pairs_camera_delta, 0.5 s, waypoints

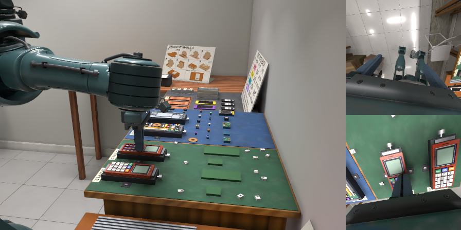R -98 91 874, 1 94 35, -15 35 -92, 3. L -562 -211 1041, 0 94 34, 88 16 -44, 110. Base. Camera 428, 0 -94 -34

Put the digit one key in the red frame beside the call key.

R: position x=+42 y=-9 z=-15 rotation rx=-0.2 ry=+11.6 rz=+4.8 grip=+13 | L: position x=+2 y=-1 z=+0 rotation rx=+0.0 ry=+0.0 rz=+0.1 | base forward=+0 left=+0 turn_left=+0.0
